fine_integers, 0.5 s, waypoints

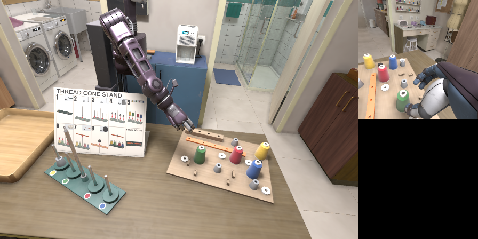R 444 -494 1051, 42 34 -84, 63 -78 0, 38, tips 13 14 104, 20 64 106, 5 65 105, -8 34 55, -18 33 50. Base. Camera 454 -1068 1516, -6 79 -61, 99 14 7
44384,-49402,105131,-26792,-9456,-7874,3785,1288,1405,10427,2026,6444,10561,487,6457,10508,-802,3363,5530,-1763,3288,4994,0,0,0

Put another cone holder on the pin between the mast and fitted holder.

44336,-49381,105169,-26791,-9450,-7871,3799,1293,1383,10427,2024,6457,10562,484,6464,10505,-806,3403,5512,-1787,3335,4983,9731,888,605
